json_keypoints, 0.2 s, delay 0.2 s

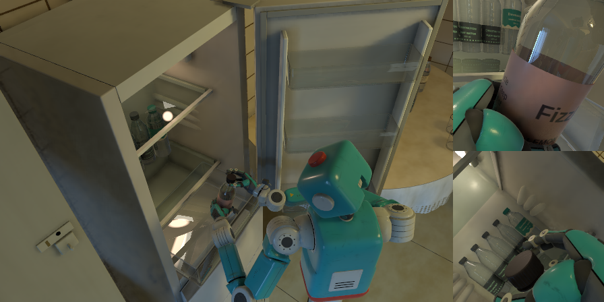R 291 277 1263, -5 96 28, 100 6 -3, 47, tips 10 3 82, 16 59 82, 4 59 83, -7 26 45, -14 26 39. L 292 301 1138, 76 -50 -42, -62 -76 -21, 47, tips 8 -3 82, 12 -62 84, 2 -57 84, -9 -59 81, -19 -61 72. Camera -506 291 2143, 73 -1 -69, -8 -99 -7
{"right": {"points": [296.6, 162.4, 1229.4, 257.3, 275.3, 1264.2, 323.9, 279.4, 1262.1], "thumb": [10.2, 2.5, 81.8], "index": [16.0, 59.4, 82.5], "middle": [4.2, 59.2, 82.7], "ring": [-6.7, 25.7, 44.9], "little": [-14.4, 25.5, 38.9]}, "left": {"points": [200.8, 361.2, 1188.3, 271.0, 275.9, 1130.8, 312.2, 326.4, 1144.9], "thumb": [7.9, -3.1, 81.8], "index": [12.5, -61.8, 83.5], "middle": [1.7, -57.5, 84.0], "ring": [-9.4, -59.5, 80.8], "little": [-19.0, -60.5, 71.6]}}

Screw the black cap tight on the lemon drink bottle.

{"right": {"points": [310.3, 163.7, 1228.1, 258.4, 271.6, 1262.8, 324.8, 282.7, 1262.3], "thumb": [10.4, 2.3, 81.8], "index": [16.0, 58.8, 82.5], "middle": [4.2, 58.8, 82.7], "ring": [-7.0, 26.0, 44.6], "little": [-14.2, 25.6, 38.1]}, "left": {"points": [239.3, 391.4, 1195.8, 265.6, 287.7, 1135.6, 312.0, 309.4, 1140.6], "thumb": [10.8, -48.8, 64.9], "index": [13.2, -46.3, 84.4], "middle": [3.0, -40.8, 79.7], "ring": [-8.4, -49.3, 80.6], "little": [-18.2, -56.9, 72.8]}}
